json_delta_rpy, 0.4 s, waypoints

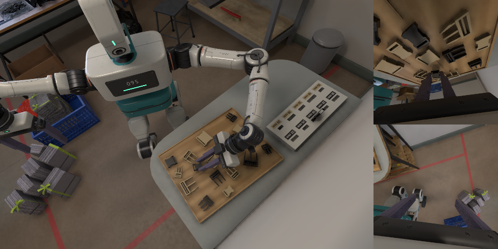R 330 -350 232, 0 0 -100, 0 -100 0, 128. L 494 189 48, -2 -69 -72, 100 -3 0, 27. Base. Camera 746 157 833, -50 2 -87, 23 97 -11

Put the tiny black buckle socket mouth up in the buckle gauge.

{"left": {"position": {"x": -59.3, "y": 131.9, "z": 31.6}, "rotation": {"roll": 19.7, "pitch": -9.6, "yaw": -13.5}, "grip": 0.00}}
